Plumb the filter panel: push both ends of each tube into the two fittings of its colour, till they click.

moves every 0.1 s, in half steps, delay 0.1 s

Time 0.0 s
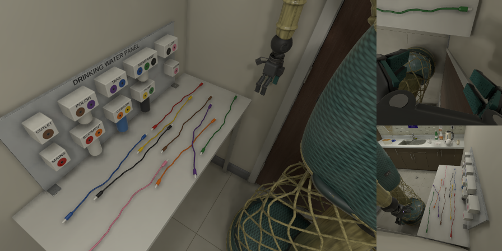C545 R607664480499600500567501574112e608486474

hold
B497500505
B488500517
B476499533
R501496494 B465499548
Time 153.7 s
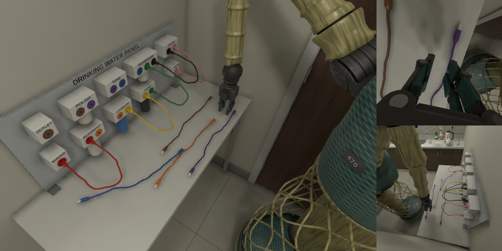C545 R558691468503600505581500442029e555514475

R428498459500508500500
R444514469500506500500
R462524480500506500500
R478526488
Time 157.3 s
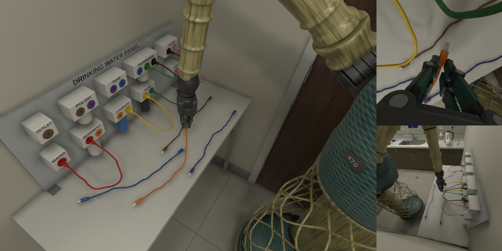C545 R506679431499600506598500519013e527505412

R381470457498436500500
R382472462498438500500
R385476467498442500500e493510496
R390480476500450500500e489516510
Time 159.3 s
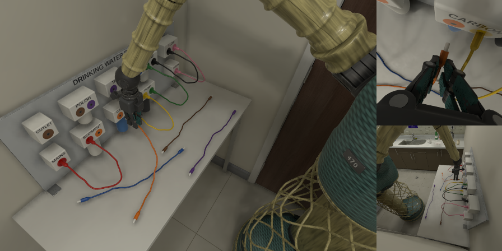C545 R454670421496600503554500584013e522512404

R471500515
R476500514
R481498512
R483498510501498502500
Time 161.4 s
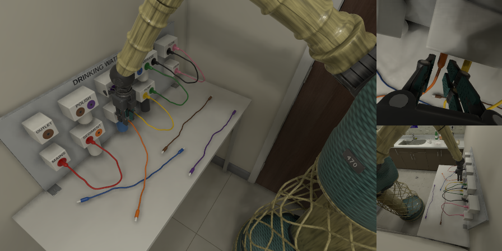C545 R445670427488599508554500584026e519515403

R499496496502498500503
R496488501
R493478502500498500500
R501466488500492500500
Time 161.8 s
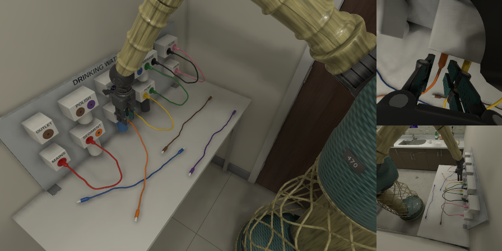C545 R444668427487599509553500585029e520515402

R512458468500484500500
R520460445500472500500
R526470428499460498500
R528490414499446496500
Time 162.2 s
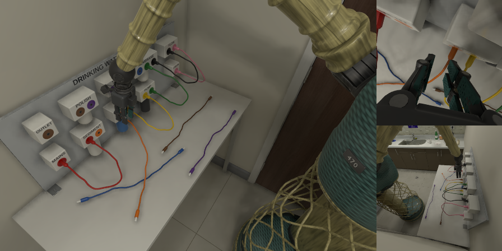C545 R447660419486599506539500592029e524508402

R527510402499434496500
R529528394499426496500
R529536392499422496500
R529542392500420494500
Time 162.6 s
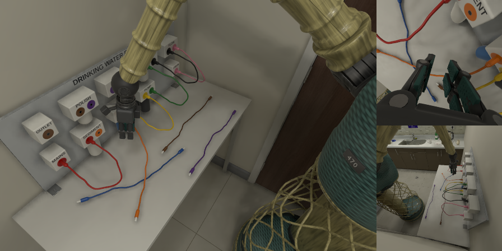C545 R453663397487599499489499599029e526505402

R527544393501420494500
R527546395501420496500
R527546395501420496500
R527550395501420496500
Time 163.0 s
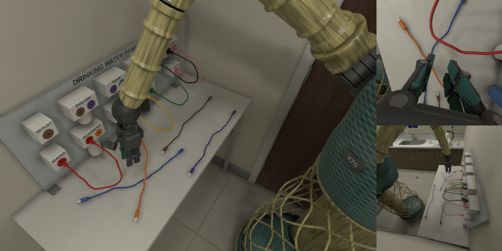C545 R459673374493600495434499575029e521512400

R526554399501424496500
R525560409500432498500
R522562423500442498500
R515558440500454498500
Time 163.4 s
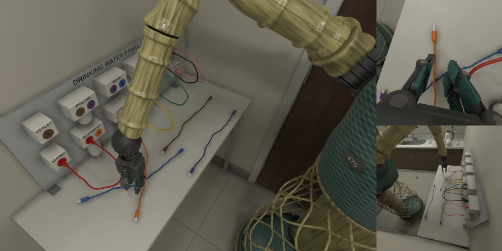C545 R464685354498600494405500530029e515523394

R511550457500466500500
R506536475500480500500
R503522488500490500500
R503510497
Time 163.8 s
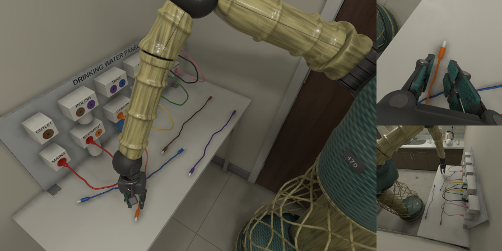C545 R465695346500600495400500508029e511533389

hold
hold
hold
R500530498500500500497
R499556496
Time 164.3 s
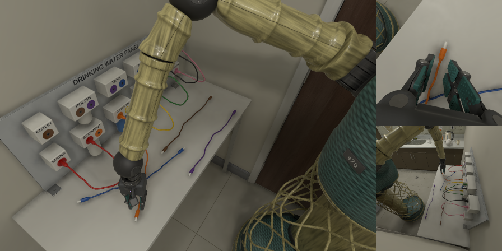C545 R466695346500600494400500507029e510535388

R499558496
R499540496
R502520499
hold
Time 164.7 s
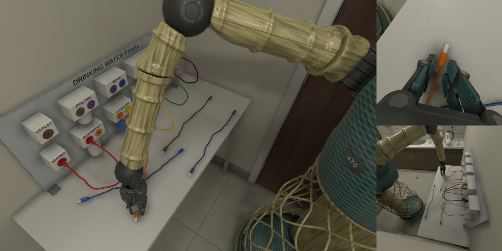C545 R465706345500600494400500507026e507543386

R502510500498500500474
hold
hold
hold
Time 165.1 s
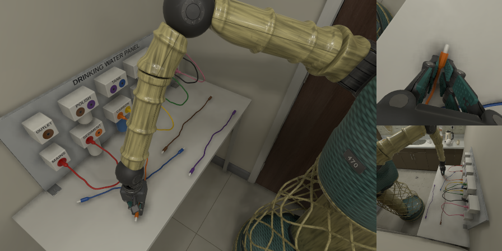C545 R465706345500600494400500507013e508543385

hold
hold
R502496500500506500500
R501482504500512500500
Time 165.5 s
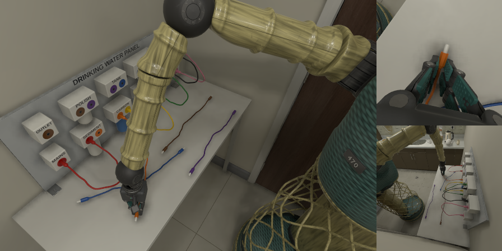C545 R465706345499600494400500507013e507543385

R498460510500524500500
R498440518500536500500
R497428530500550500500
R491424543502564500500
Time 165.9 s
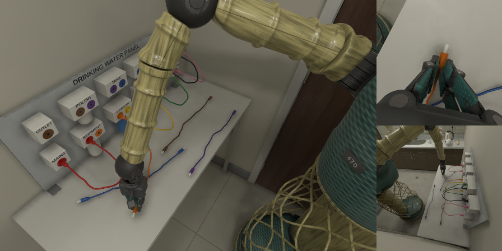C545 R465699347498600494403500524013e510535385

R490430555502574499500
R490438565500580498500
R486446571500582500500
R485454575502582500500
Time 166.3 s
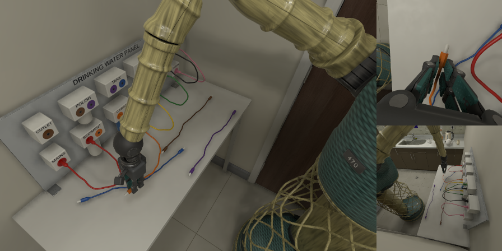C545 R463684358496600496429500571013e516521386

R481460574502582500500e518468501
R474462572502582500500
R463466573502580499500
R451472570502578500500
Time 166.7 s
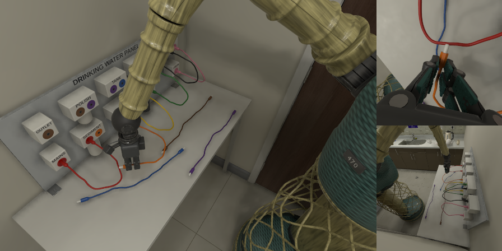C545 R459674374494600499484500599013e521513387

R440480565500572500500
R438486558500564500500
R442492549502550500500
R451498537502534500500
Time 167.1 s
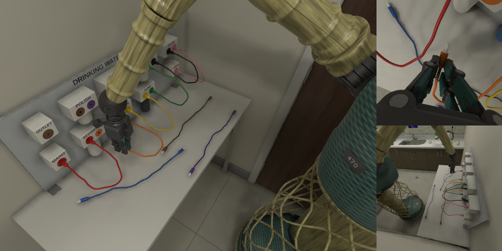C545 R447670389496600501538500593013e520515386

R463498524501520502500
R478500515
R490500508500502500500
hold
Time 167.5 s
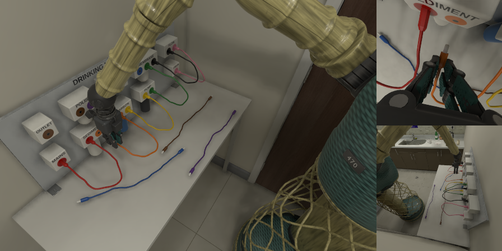C545 R439669395496600503554500584013e517519385

hold
hold
R485498509
R468500519
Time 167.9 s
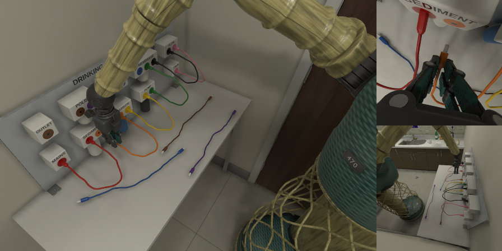C545 R438670396496600503554500584013e517520386

R468502521
R476502514
R481498510
R483496508501500502500
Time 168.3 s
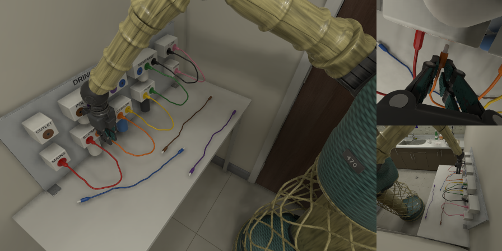C545 R432670400497600503554500584013e515524388

R483498510506500510500
R481502512510500517500
R481500512510500519500
R481498512509500515500
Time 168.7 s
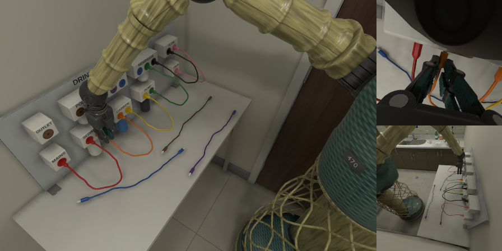C545 R429670402492599506554500584013e514525386

R478494513504500507500
R476490513500500502500
R481494512
R483496510502498507500
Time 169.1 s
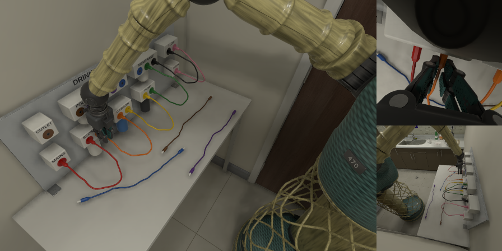C545 R428670402490599507554500584013e514525386

hold
R483496508504500507500
hold
hold
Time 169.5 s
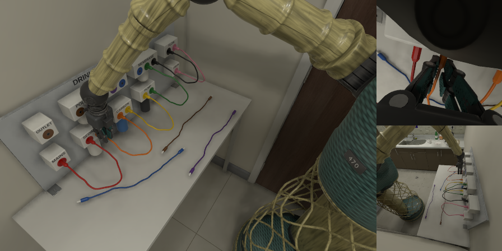C545 R428670402489599507554500584013e514525386

R491496504
R496496501502500507513
R498496500
hold
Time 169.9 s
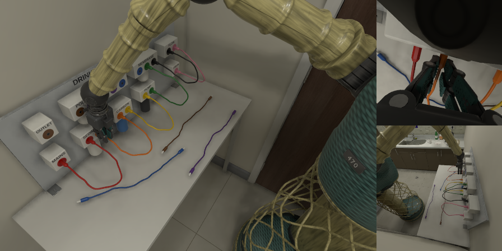C545 R428670402488599507554500584014e515524386

hold
R501498496502500500503
R498490501
R497480505500498500500
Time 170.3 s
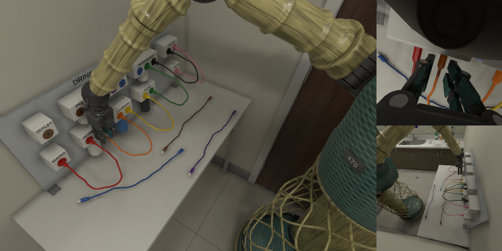C545 R428669402487599508554500584029e515524384

R513468505500494500500
R533460500500488500500
R557462496499478498500
R574474494499466496500
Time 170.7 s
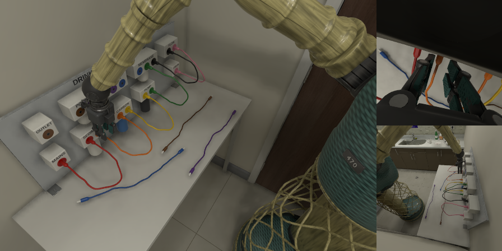C545 R430664403486599508550500587029e518518386

R588494494499454496500
R600516496500444494500
R608534498500438494500
R610544499500434492500
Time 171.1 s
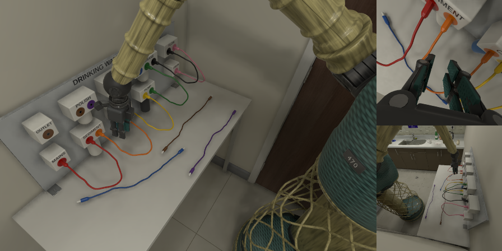C545 R449662401487599503519499598029e525506396

R610548497500430492500
R610552497500428492500
R610552497500430492500
R608552498501434494500
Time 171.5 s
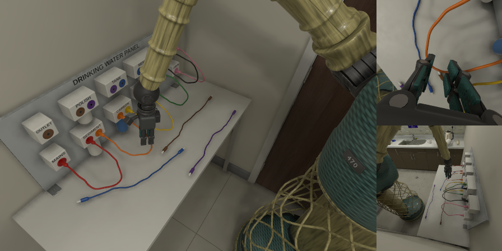C545 R473673401491600498467499594029e526506409

R605552502503438495500
R598552504503446495500
R580548512503456497500
R556544523501466496500
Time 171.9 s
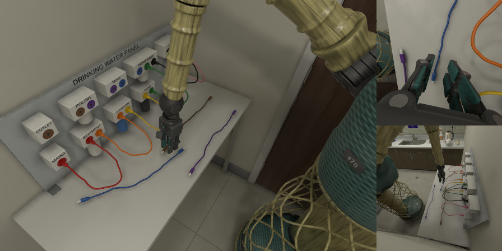C545 R495684401496600497428499569029e524510410

R526538535501480496500
R497532545500490498500
R469524550500494500500
R449516553
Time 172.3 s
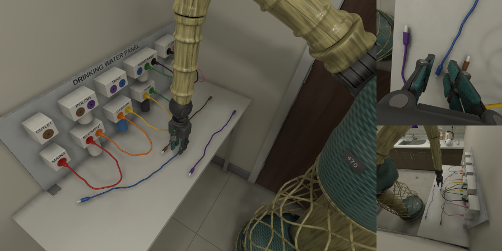C545 R502693408498600497417500555029e520517414

R445508548
R451504537
R463502524
R478500513
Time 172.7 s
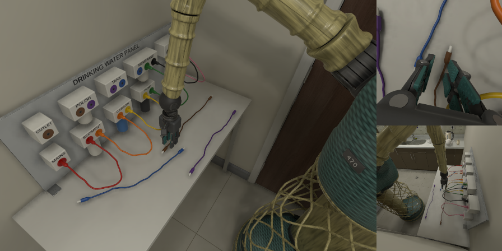C545 R491696418498600496416500554029e521522429

R490498506
hold
hold
hold
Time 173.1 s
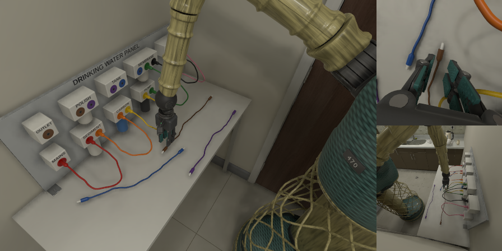C545 R488696420498600497416500554029e522523432

R501528496502494500497
R501556494500488500500
R499558496500490500500
R498542500
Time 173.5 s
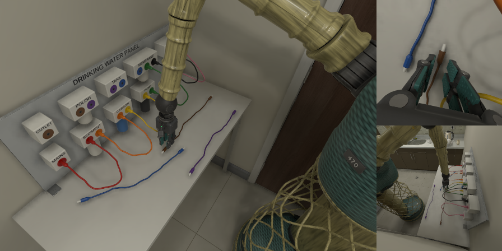C545 R488702420498600497414500551026e518528430

R500520498
hold
R502504499
hold
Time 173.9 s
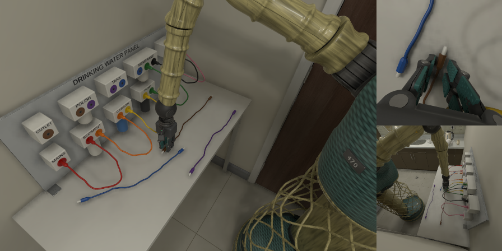C545 R488706420498600497413500549026e516532429

hold
hold
hold
R500498498500500500474
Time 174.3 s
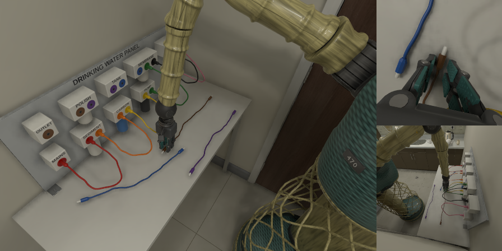C545 R488707420498600497413500549026e516532429

hold
hold
hold
hold
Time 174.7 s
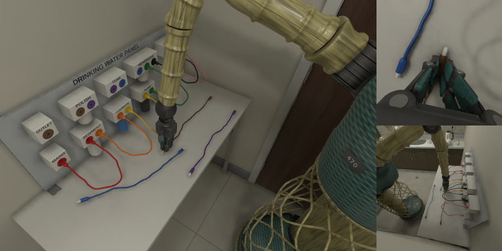C545 R488706420498600497413500549013e516532429

hold
R510494494500502500500
R518486484500504500500
R526472470500510500500
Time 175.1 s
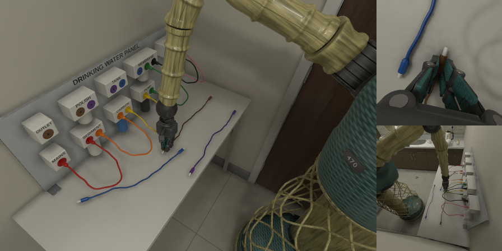C545 R489706419498600497414500550013e516532428

R528460454502516500500
R522444439502524500500
R512434429500530498500
R493426422500536498500
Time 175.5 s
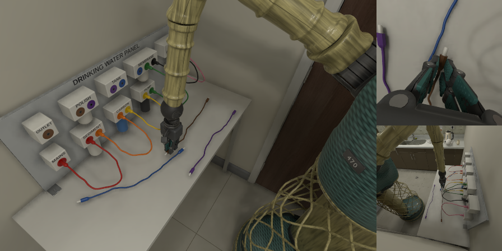C545 R494696408497600498422499562013e517522415

R471422420500542500500
R450422421500546500500
R439422423500546498500
R433424421498548500500
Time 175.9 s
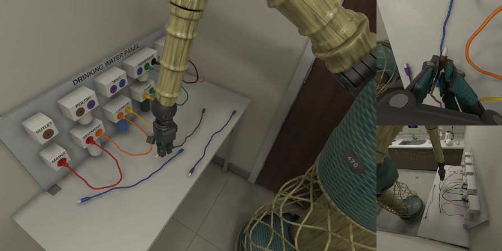C545 R486679391497600499445499584013e523509401

R431426423500550502500
R428426424500550500500
R426426427500550500500
R420428434500548500500
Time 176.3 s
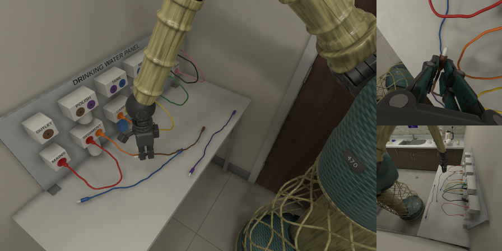C545 R471662375498600500480499598013e529501387

R414432441500548502500
R408434448500548502500
R402436456500546500500
R395440467500544500500
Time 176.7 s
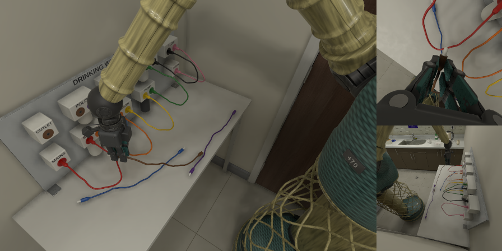C545 R452647363498600501516499599013e532499373

R392448479500542502500
R393456491500536502500
R401466500500530502500
R416476506500522502500
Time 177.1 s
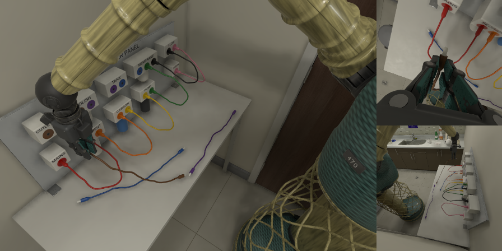C545 R429636359499600501545499589013e528507365

R434484510500514502500
R456492511500508502500
R475496510500504502500
R488498505
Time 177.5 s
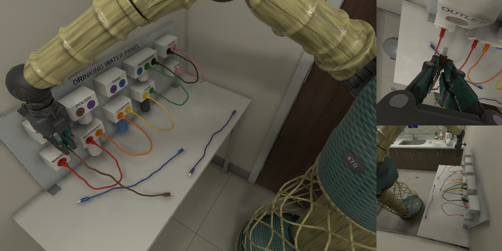C545 R416633361499600501553500585013e522517366

hold
hold
hold
hold
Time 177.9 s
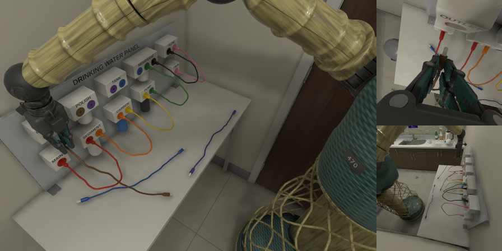C545 R415633362498600501554500584013e521518366

hold
R502500500
hold
hold
hold
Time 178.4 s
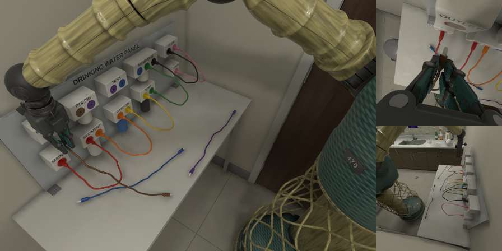C545 R415633362498600501553500584013e521518366

R484496513
R469494525
R467496525
R475500516
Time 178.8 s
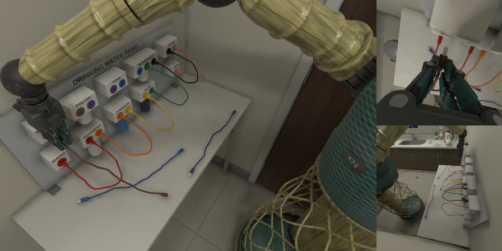C545 R411633365498600501553500584013e519520368

R481500512
R483496508
R483496510499500498500
R480498514497500495500
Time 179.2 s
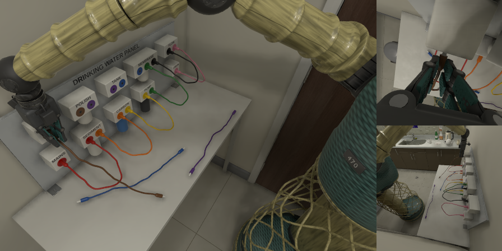C545 R407633368499600501554500584013e517524371

R476498514500500500500
R478500513502500507500
R478504513507500514500
R478506513510498517500
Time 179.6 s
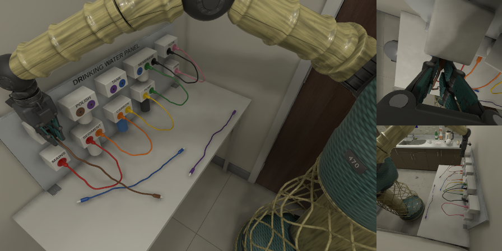C545 R405632368501600500554500584013e515528372

R480502514507498512500
R481498512501500502500
hold
hold
